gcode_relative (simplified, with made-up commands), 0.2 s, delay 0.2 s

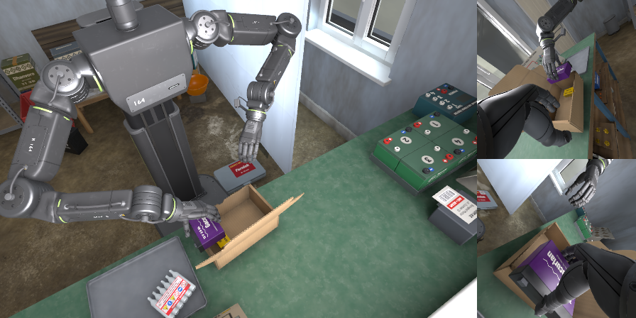R 465 -96 890, 26 -1 -97, 1 100 0, 81, tips 13 -6 104, 18 90 103, 3 87 105, -10 87 102, -24 83 89. L 360 150 932, 10 -14 -98, -55 82 -17, 44, tips 13 -11 104, 18 -68 105, 3 -67 105, -10 -68 102, -23 -70 92. Base. Camera 871 -189 1616, -56 34 -75, 59 81 -8

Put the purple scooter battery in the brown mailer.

T1 G91 G1 X2.9 Y46.7 Z-1.6 A0.0 B0.0 C0.0 S67.8
T2 G91 G1 X0.0 Y0.4 Z-0.1 A0.0 B0.0 C0.0 S43.6
